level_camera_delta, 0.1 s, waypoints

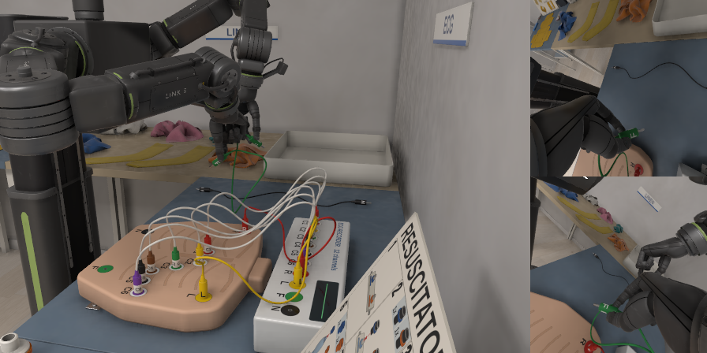R -85 227 864, -1 100 4, 15 -4 99, 2, tips 14 29 105, 13 50 105, 6 37 55, -8 35 50, -18 35 45. L -30 217 978, 27 89 -37, 65 -45 -61, 3, tips 14 -26 104, 14 -48 106, 6 -37 56, -8 -35 49, -18 -34 45. Base. Camera 431, 0 30 95, 100 0 0

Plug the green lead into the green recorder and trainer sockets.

R502498511499500501499t500506498i501493498m500500499r500500500l500500500 L502500511500501500497t501494499i501506498m500499499r500500499l500500500 B500503501
